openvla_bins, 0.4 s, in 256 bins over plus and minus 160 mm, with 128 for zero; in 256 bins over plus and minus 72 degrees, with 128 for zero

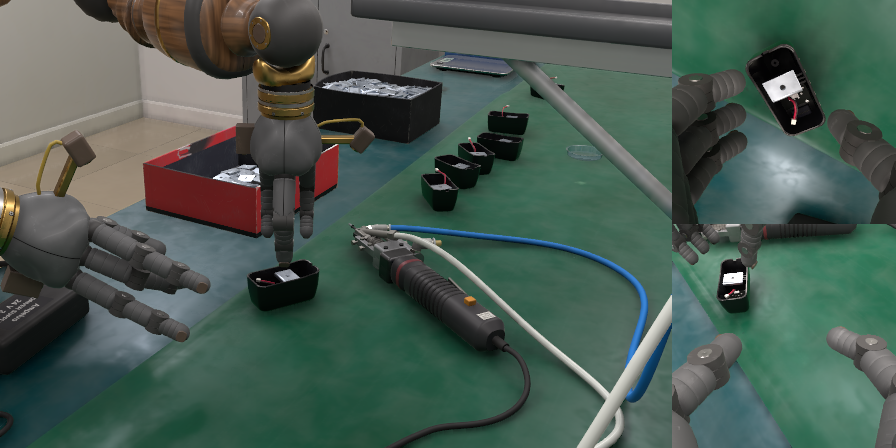R -166 37 746, 77 25 59, 49 36 -80, 55, tips 0 -37 145, 23 103 129, 0 36 146, -23 102 129. L -57 14 895, -3 91 41, 2 41 -91, 53, tips 0 38 145, 23 -33 146, 0 -33 146, -23 -32 146. Camera 447, 3 -92 -39

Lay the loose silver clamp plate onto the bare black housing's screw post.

128 128 128 128 128 128 113 128 128 128 128 128 128 128 128 128 128 128 128 125 128 124 127 101 117 101 128 127 128 128 128 128 128 128 128 128 128 128
